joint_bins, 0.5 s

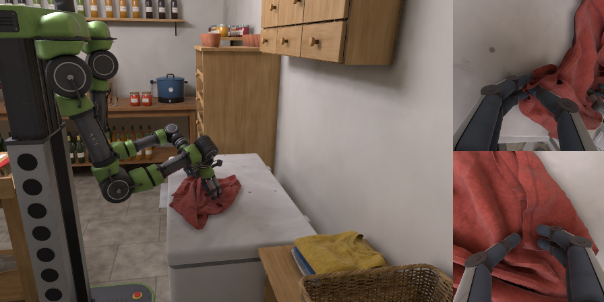R joints -20 9 101 34 -100 84, 520 -16 874, 29 0 -96, 46 -88 15, 25, tips 0 -21 146, 12 21 146, -12 21 146. L joints 20 -13 116 63 -84 102, 451 191 876, 28 -32 -90, 43 -80 42, 0, tips 0 6 145, 12 -6 147, -12 -4 146. Torso joints 640. Base. Camera 391 -1235 1484, 14 94 -32, 99 -15 1

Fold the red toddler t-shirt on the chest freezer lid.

118 127 130 112 132 136 18 128 135 128 128 122 128 128 123 128 128 128 128 128 128 128 1 128 128 128 128 128 128 128 128 128 128 128 128 128
